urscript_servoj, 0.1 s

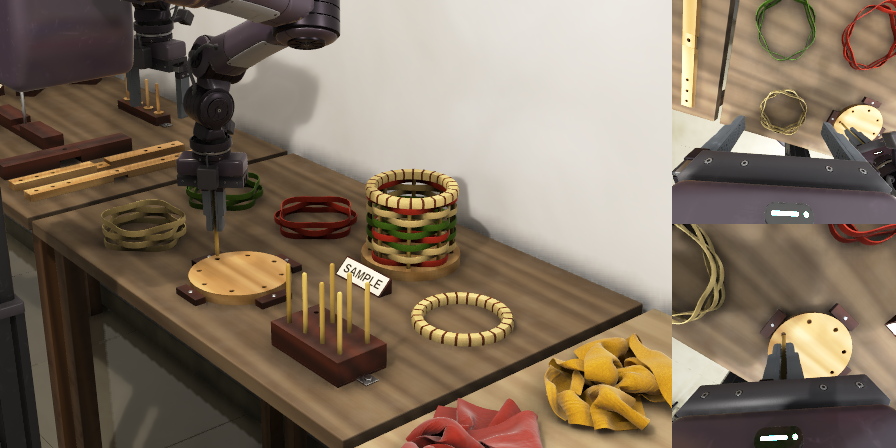R joints 70 -2 -113 81 -65 -17 128, 345 65 86, 0 0 -100, 71 -70 0, 6. L joints 100 67 -118 121 -72 -7 -23, 373 285 236, 0 0 -100, 26 -97 0, 110. Torso joints 900. Base. Camera -565 -1444 821, 56 73 -39, 79 -61 -1
servoj([1.2198, -0.0329, -1.9763, 1.4184, -1.1308, -0.2965, 2.2399]) # right
rq_move(242) # right
servoj([1.7404, 1.1759, -2.0612, 2.1165, -1.2514, -0.1147, -0.4030]) # left
rq_move(0) # left
set_torso([0.900])
set_base([0.000, 0.000, 0.0000])

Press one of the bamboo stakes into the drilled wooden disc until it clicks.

servoj([1.2035, -0.0439, -1.9986, 1.3873, -1.1014, -0.2968, 2.2221]) # right
rq_move(255) # right
servoj([1.7394, 1.1760, -2.0618, 2.1158, -1.2500, -0.1155, -0.4041]) # left
